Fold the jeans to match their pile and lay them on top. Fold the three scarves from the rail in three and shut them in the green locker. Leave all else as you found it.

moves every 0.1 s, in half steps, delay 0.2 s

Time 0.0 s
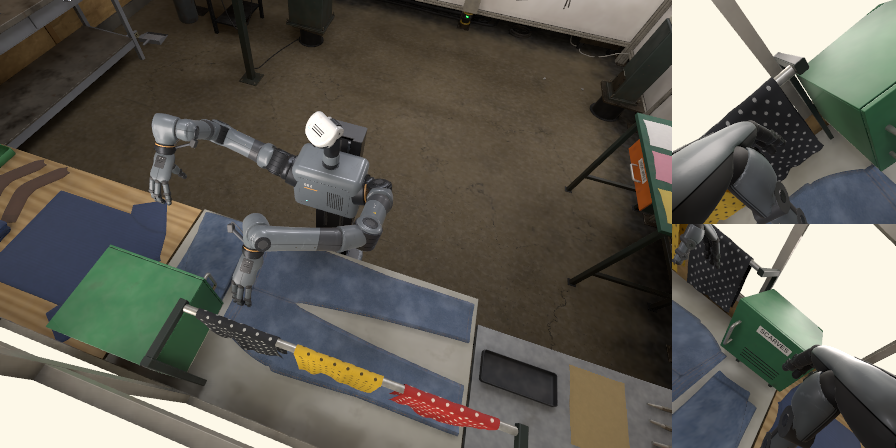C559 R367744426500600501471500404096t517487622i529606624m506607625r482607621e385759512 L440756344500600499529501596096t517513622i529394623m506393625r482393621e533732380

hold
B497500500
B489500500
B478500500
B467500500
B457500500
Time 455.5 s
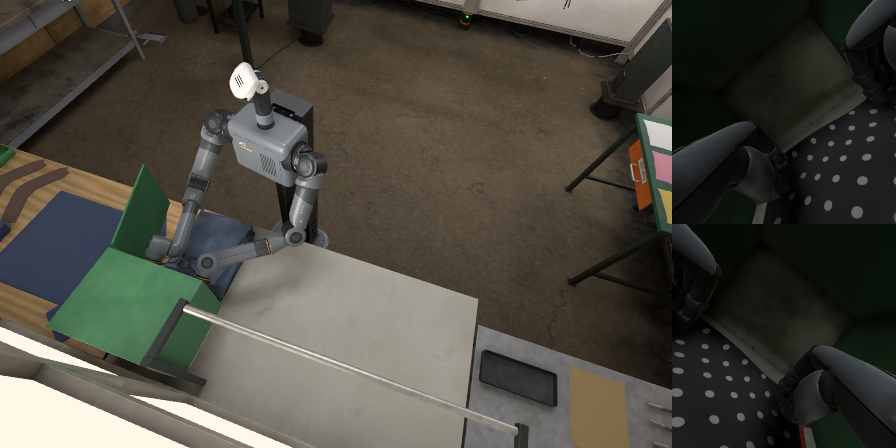C559 R331820347485587452473450418000t517542623i524553624m506551625r487552621e358802478 L374820334484587453527550582000t516459623i524448625m506449625r487448621e468802417

Lt503484494i499510496m500507497
R501502498 L501504498t505471486i499518492m500510495
R499502496 L499504496t506464479i498522488m500512493
R498502493 L498502493
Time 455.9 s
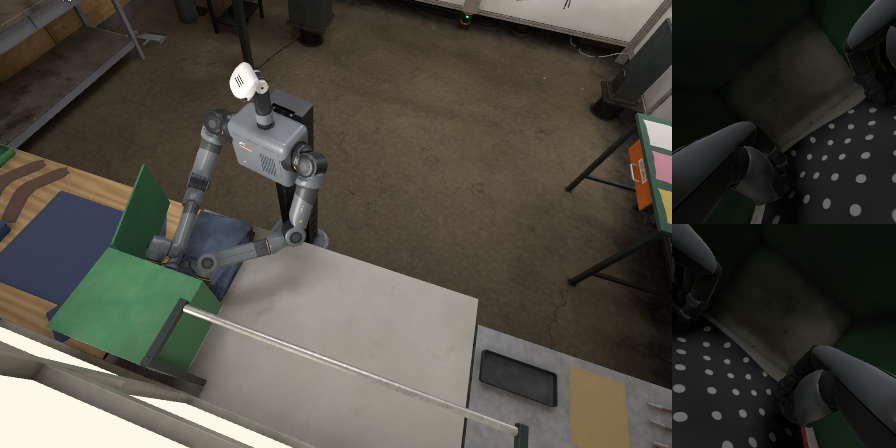C559 R331821347485587452473450418000t517542623i524553624m506551625r487552621e358802478 L374821333484587453527550582000t516459623i524449624m506450624r487451621e468802417

R497502489 L497502489i498522488
R495504484 L496504486t507468481
R496502482t502517493i499490496m500494497r500496500 L495504484
R496504482t505530485i499482492m500490495 L493502483
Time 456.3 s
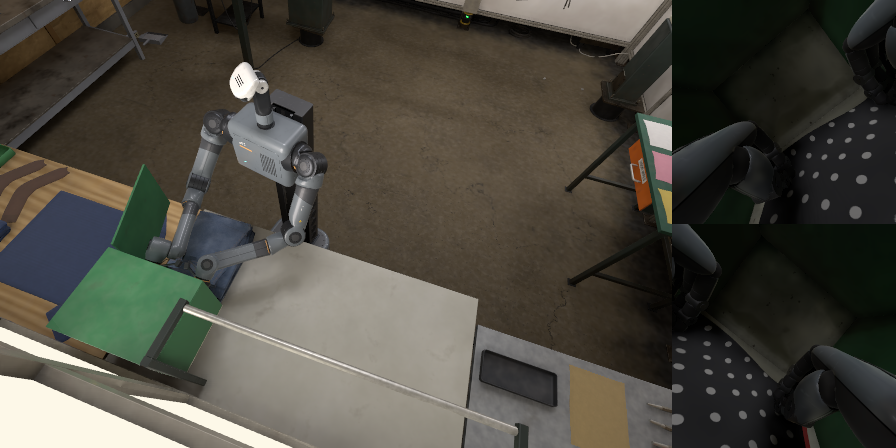C559 R330822346485587452473450418000t517542623i524553624m506551625r487552621e358801476 L374822332484587453527550582000t515454621i524449624m506451624r487452621e467801417

R496504482t506537478i498478488m500488493 L496504482
R493504483i498478489 L496504482
R493502483t507533480 L495502484
R496502482 L495502484
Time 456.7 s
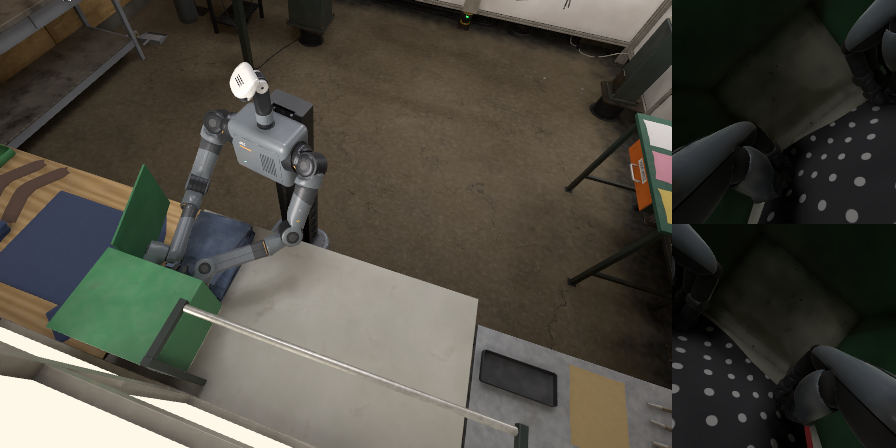C559 R329822342485587452473450418000t516546622i524552624m506550624r487548621e359798472 L372822328484587453527550582000t515454621i524449624m506451624r487452621e465799415

R496504480 L496504482
R494504481 L494502481
R494502481 L496504482
R494504481502500501500 L495504484
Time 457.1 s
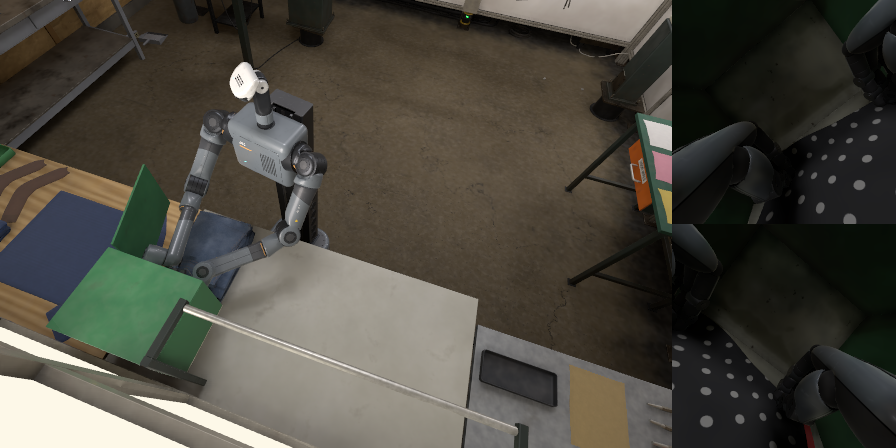C559 R328823338485587452473450418000t516547621i524552625m506550624r487548621e360795467 L371822325484587452527550582000t515454621i524449624m506451624r487452621e462797414

R494502481 L493502483
R496502482 L496504482
R495504484 L496504482
R496504486 L496504486
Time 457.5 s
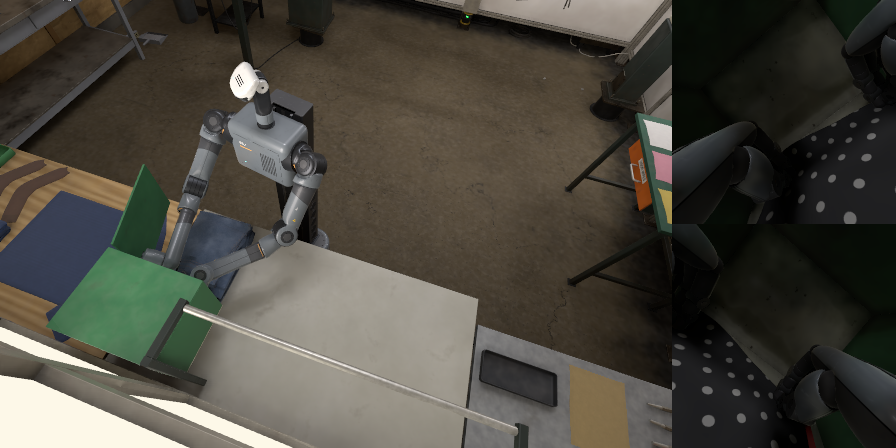C559 R326823334484587453473450417000t516547621i524552625m506550624r487548621e361791463 L370822321484587453527550582000t515454621i524449624m506451624r487452621e460794413

R497504491i498478488 L497504491
R498504493 L498502493
hold
L499504497
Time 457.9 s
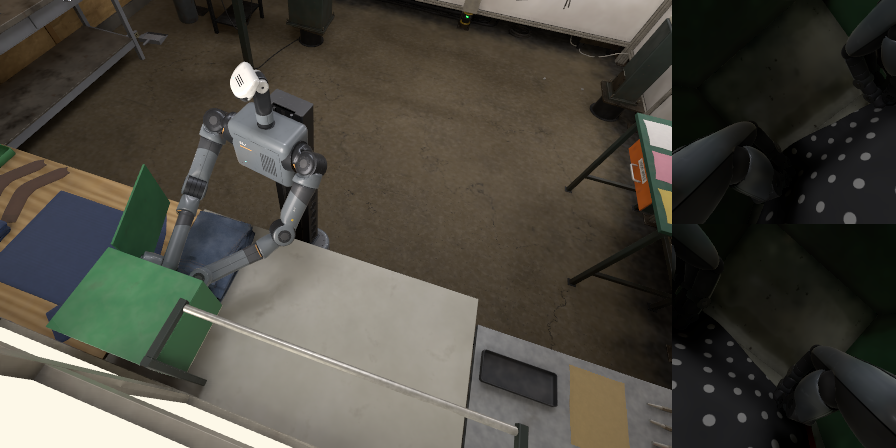C559 R326823331484587453473450417000t516547621i524553625m506550624r487548621e362787459 L369822318484587452527550582000t515454621i524449624m506451624r487452621e458792412

hold
hold
R498494499 L500494500
R499484502 L501484503
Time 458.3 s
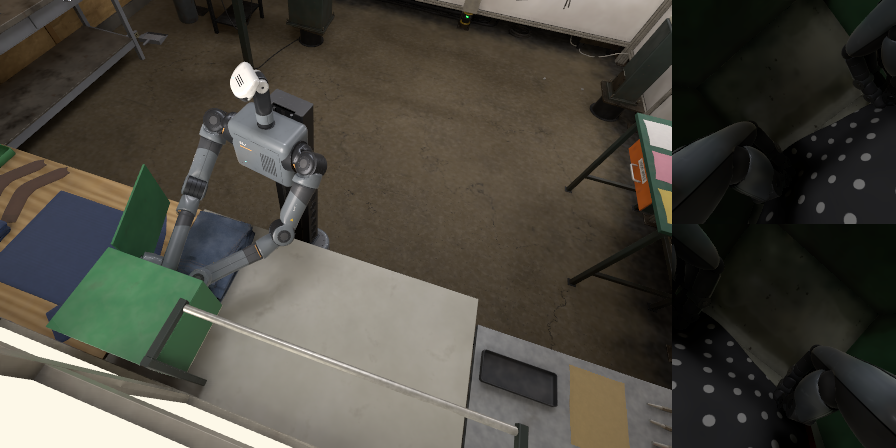C559 R326823331484587453473450418000t516547621i524552624m506550624r487548621e363787458 L369822318484587452527550582000t515454621i524449624m506451624r487452621e457792412

R501474509 L503480505
R504470518 L504480512e515502492
R508480534e476530541 L505486523e524504491
R512494540e478536548 L508496528e523510499
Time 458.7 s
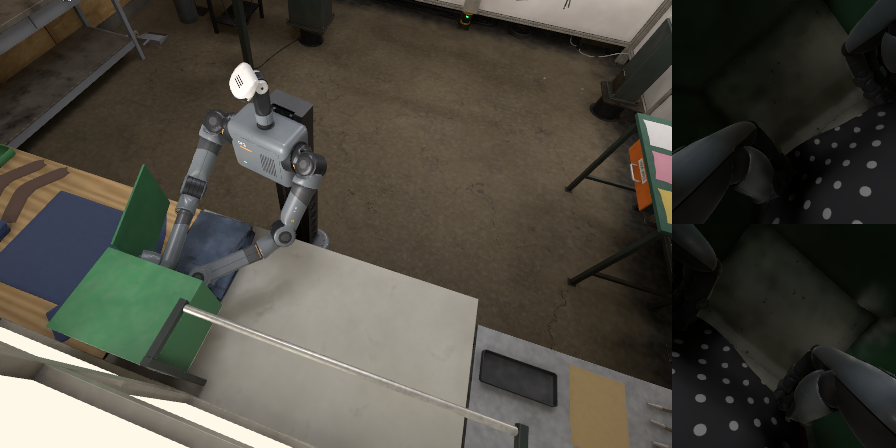C559 R326819332484587453473450417000t516547621i524552624m506550624r487548621e361788460 L369819319484587453527550583000t515454621i524449624m506451624r487452621e458792412

R512508535m500490494r500504500 L507508523m500510493r500496500e515512505
R506516525 L505516516e508512507
R504514512 L502512507e503506503
Rt505526485i499482491m500491495r500501500 L501506503t506475486i499518491m500508495
